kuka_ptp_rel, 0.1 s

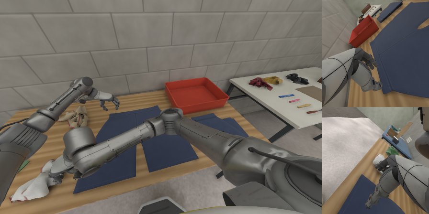R joints 66 1 -76 109 48 -67 27, 350 293 113, 0 0 -100, -1 100 0, 104, tips 9 -10 133, 25 112 135, 6 113 135, -11 113 131. L joints 60 37 -43 66 92 -74 -57, 758 189 95, 5 0 -100, -9 100 0, 51, tips 13 -17 134, 25 -84 135, 6 -84 135, -11 -85 131. Torso joints 728. Base. Head -14 43. Camera 137 -18 631, 70 -18 -69, -25 -97 0

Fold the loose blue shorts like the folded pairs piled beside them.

R: PTP_REL {A1 -0.20, A2 -0.03, A3 -0.21, A4 -0.16, A5 -0.20, A6 0.18, A7 -0.08}
L: PTP_REL {A1 -0.01, A2 -0.20, A3 -0.03, A4 -0.41, A5 -0.04, A6 0.09, A7 -0.30}
L: GRIP(50.3)
